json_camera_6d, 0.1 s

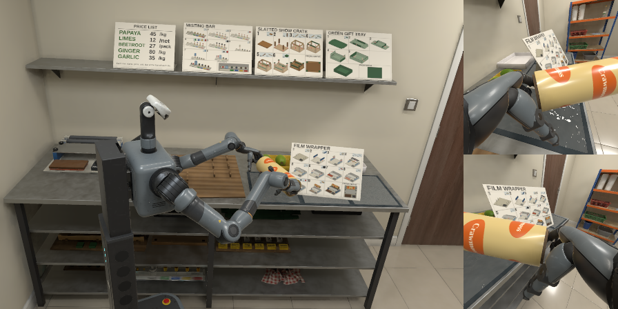R 284 185 1887, -13 53 84, 94 -21 28, 66, tips 17 -13 122, 28 96 126, 6 44 75, -13 40 67. L 150 68 2112, 31 95 3, -83 28 -48, 73, tips 17 13 122, 29 -107 123, 6 -44 75, -13 -40 67. Base. Camera 1131, 6 -90 -43
{"right": {"position": [0.284, 0.185, 1.887], "rotation": [-0.325, -0.819, 0.472, 0.937, -0.209, 0.281], "gripper": 0.066, "thumb": [0.017, -0.013, 0.122], "index": [0.028, 0.096, 0.126], "middle": [0.006, 0.044, 0.075], "ring": [-0.013, 0.040, 0.067]}, "left": {"position": [0.150, 0.068, 2.112], "rotation": [0.459, -0.125, -0.880, -0.834, 0.281, -0.475], "gripper": 0.073, "thumb": [0.017, 0.013, 0.122], "index": [0.029, -0.107, 0.123], "middle": [0.006, -0.044, 0.075], "ring": [-0.013, -0.040, 0.067]}, "base": [0.000, 0.000, 0.000]}

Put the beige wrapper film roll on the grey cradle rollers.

{"right": {"position": [0.282, 0.181, 1.886], "rotation": [-0.337, -0.816, 0.470, 0.933, -0.223, 0.283], "gripper": 0.067, "thumb": [0.017, -0.012, 0.122], "index": [0.028, 0.097, 0.126], "middle": [0.006, 0.044, 0.075], "ring": [-0.013, 0.041, 0.067]}, "left": {"position": [0.150, 0.067, 2.108], "rotation": [0.451, -0.116, -0.885, -0.838, 0.288, -0.464], "gripper": 0.073, "thumb": [0.017, 0.013, 0.122], "index": [0.030, -0.112, 0.121], "middle": [0.006, -0.044, 0.075], "ring": [-0.013, -0.040, 0.067]}, "base": [0.000, 0.000, -0.022]}
